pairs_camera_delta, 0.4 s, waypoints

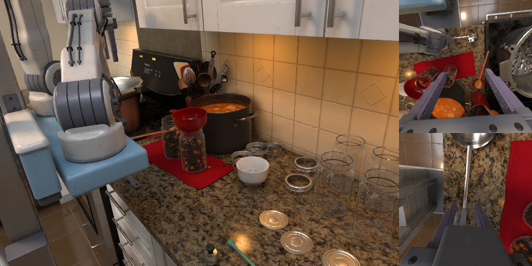R -307 79 1147, 8 91 41, 81 -30 51, 36. L -331 -284 1115, 8 91 41, -58 -29 76, 80. Camera 600, -8 -91 -41

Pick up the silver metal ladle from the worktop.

R: position x=+4 y=+64 z=+28 rotation rx=+0.1 ry=+0.5 rz=+0.3 | L: position x=+0 y=+0 z=+0
